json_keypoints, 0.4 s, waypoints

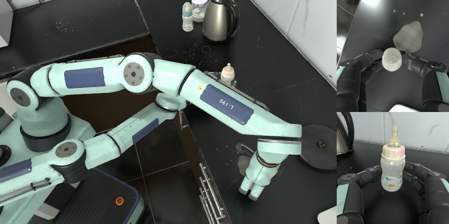R 562 652 48, 49 85 -19, 87 -50 0, 43, tips 0 -33 176, 15 31 178, -15 33 178. L 785 320 25, 0 0 -100, 14 99 0, 42, tips 0 32 177, 15 -32 178, -15 -32 178. Camera 737 5 794, -34 46 -82, 88 47 -10
{"right": {"points": [503.5, 549.7, 71.1, 535.0, 667.4, 47.9, 589.3, 636.1, 47.8], "thumb": [0.0, -33.4, 176.3], "index": [15.2, 30.7, 177.5], "middle": [-15.2, 32.8, 177.6]}, "left": {"points": [785.2, 319.9, 144.6, 789.9, 351.0, 24.7, 780.9, 289.7, 24.5], "thumb": [0.0, 32.4, 176.9], "index": [15.2, -31.9, 178.1], "middle": [-15.2, -32.1, 177.8]}}

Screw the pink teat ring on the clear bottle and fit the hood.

{"right": {"points": [503.5, 549.8, 70.9, 541.5, 663.8, 47.6, 582.8, 640.0, 47.6], "thumb": [0.0, -4.3, 165.4], "index": [15.2, 9.3, 171.1], "middle": [-15.2, 10.0, 171.2]}, "left": {"points": [785.2, 319.9, 144.8, 786.9, 330.6, 24.8, 783.9, 310.1, 24.7], "thumb": [0.0, 6.1, 167.2], "index": [15.2, -12.0, 172.0], "middle": [-15.2, -12.9, 172.2]}}
